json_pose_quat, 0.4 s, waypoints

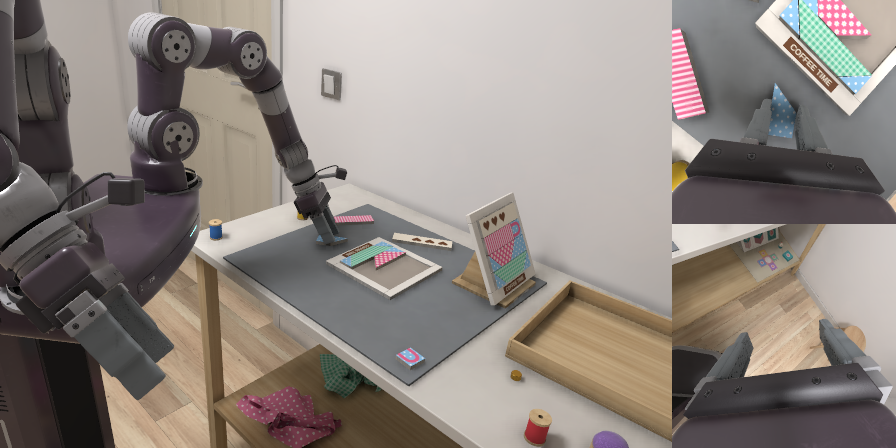R 285 -382 1096, 67 -12 -73, 31 -85 43, 94. L 361 420 834, 46 -5 -89, -10 -99 0, 36. Base. Camera 486 -745 1432, -9 90 -44, 99 12 5
{"right": {"position": [0.285, -0.382, 1.096], "rotation": [0.151, 0.902, 0.229, 0.333], "gripper": 0.094}, "left": {"position": [0.361, 0.420, 0.834], "rotation": [0.013, 0.970, -0.049, 0.236], "gripper": 0.036}, "base": [0.000, 0.000, 0.000]}

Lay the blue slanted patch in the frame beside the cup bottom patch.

{"left": {"position": [0.385, 0.394, 0.863], "rotation": [-0.015, 0.970, 0.061, 0.236], "gripper": 0.030}}
